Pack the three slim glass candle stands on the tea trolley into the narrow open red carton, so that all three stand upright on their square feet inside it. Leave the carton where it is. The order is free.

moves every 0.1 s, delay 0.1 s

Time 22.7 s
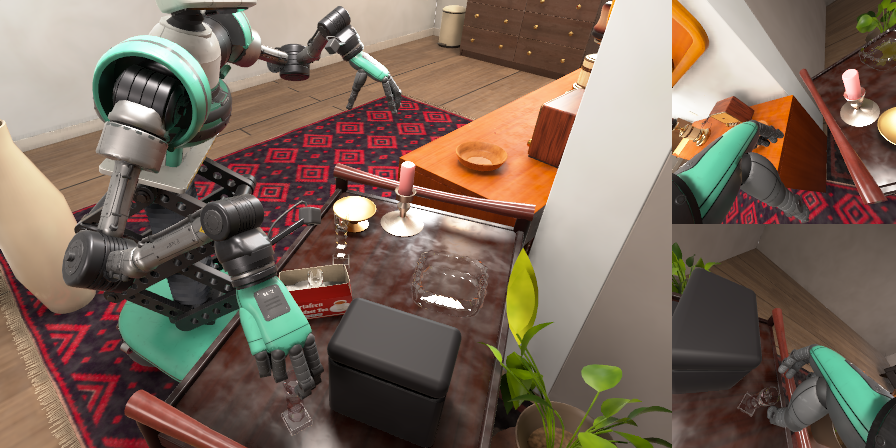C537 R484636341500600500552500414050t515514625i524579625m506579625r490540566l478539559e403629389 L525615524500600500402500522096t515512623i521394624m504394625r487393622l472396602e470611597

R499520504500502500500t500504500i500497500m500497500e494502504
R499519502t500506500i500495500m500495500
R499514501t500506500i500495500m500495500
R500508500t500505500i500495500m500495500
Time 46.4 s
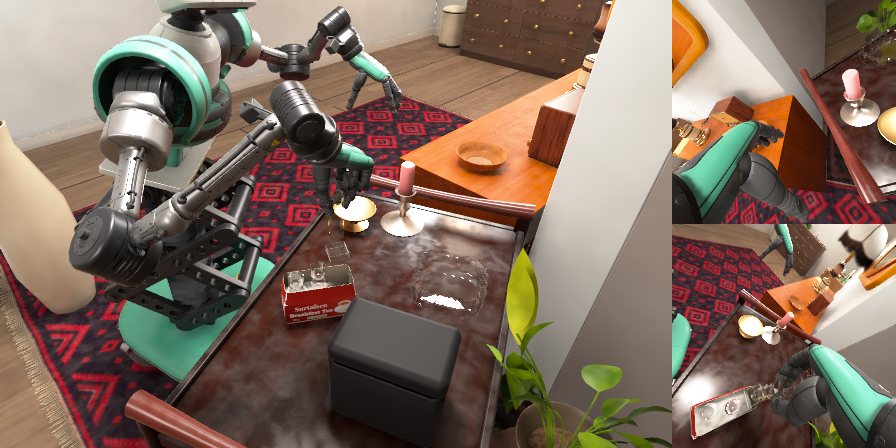C537 R501608401500600501559499581019t515527624i524561626m506559624r490542556l478542551e422607372 L525615524500600500402500522096t515512623i521394624m504394625r487393622l472396602e470611597

R499500500499499500500
Rm500495499
R500501500500500500500
hold
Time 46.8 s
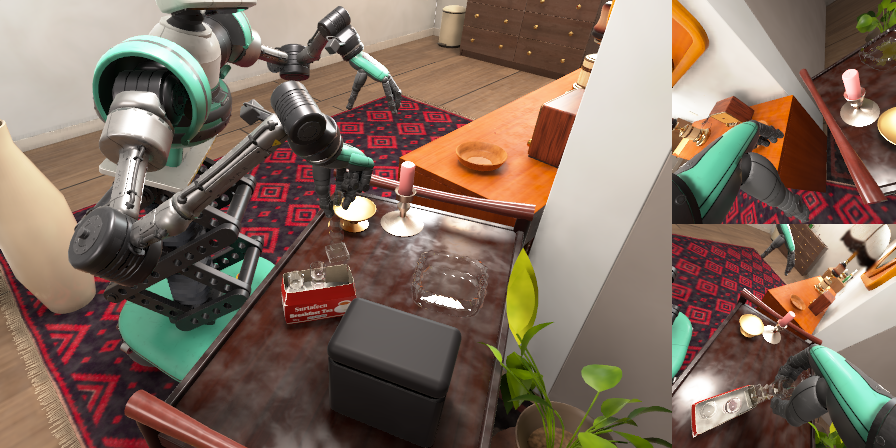C537 R501608401500600500558500582019t515527624i523561626m506559625r490543556l478542551e422607371 L525615524500600500402500522096t515512623i521394624m504394625r487393622l472396602e470611597

hold
hold
R499500501
hold
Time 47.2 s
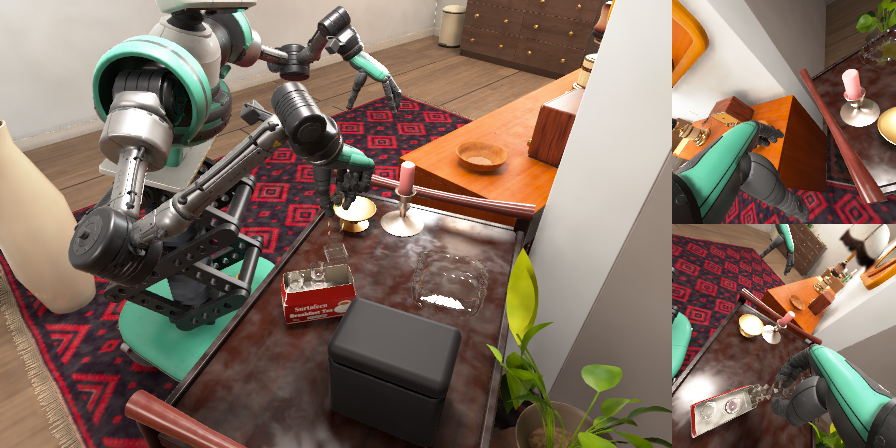C537 R502608401500600500558500581019t515527624i523561626m506559625r490543556l478542551e422607371 L525615524500600500402500522096t515512623i521394624m504394625r487393622l472396602e470611597

R500501501499500500500
R502502503497501501500
R503502505496502501500
R503503506495503501500t501516496i499489496
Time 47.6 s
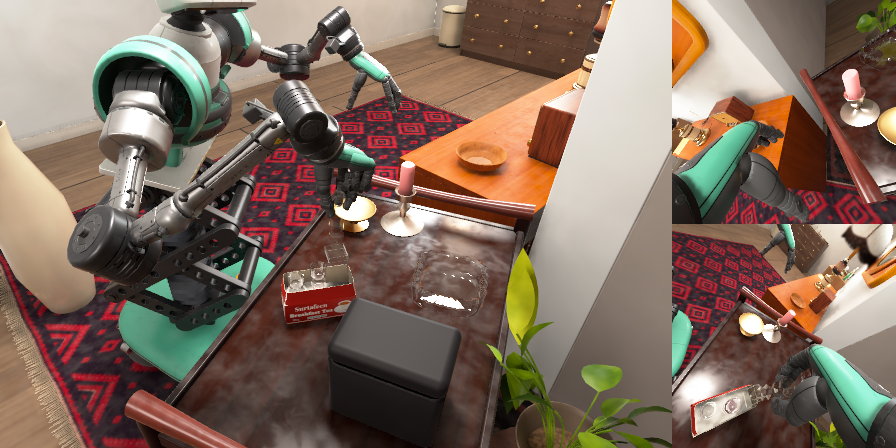C537 R502608402499600498559503581019t515527624i523561626m506559625r490543556l478542551e422606371 L525615524500600500402500522096t515512623i521394624m504394625r487393622l472396602e470611597

R502504505496502501500
R501507503
R500510501
R499514500
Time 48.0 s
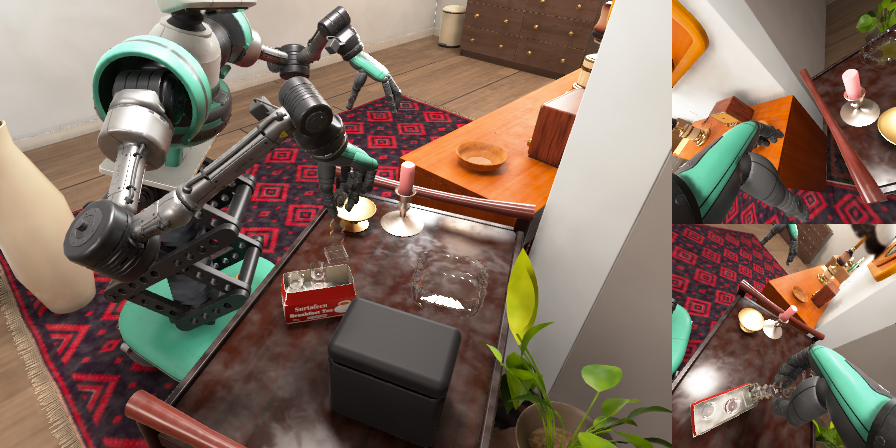C537 R503610403497600493561507579018t514527624i524560625m506560625r490543556l478542551e423603370 L525615524500600500402500522096t515512623i521394624m504394625r487393622l472396602e470611597

R499517500
R500520501
R500522500
R500523500
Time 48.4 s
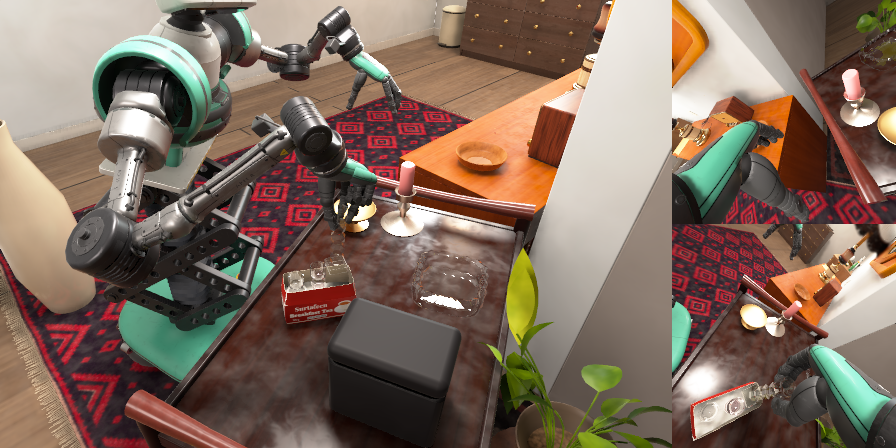C537 R503617403497600494561507579018t514527624i524560625m506560625r490543556l478542551e421608372 L525615524500600500402500522096t515512623i521394624m504394625r487393622l472396602e470611597

R500524500
R501525501
R501524501
R501522500t504516496i497489496
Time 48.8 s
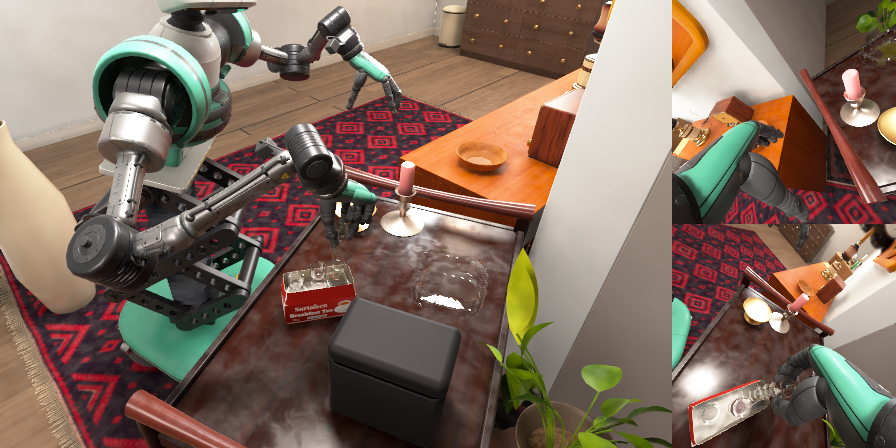C537 R503627403497600494561507579018t514527624i524560625m506560625r490543556l478542551e419613374 L525615524500600500402500522096t515512623i521394624m504394625r487393622l472396602e470611597

R500519500
R500516500
R500511500
R500505500
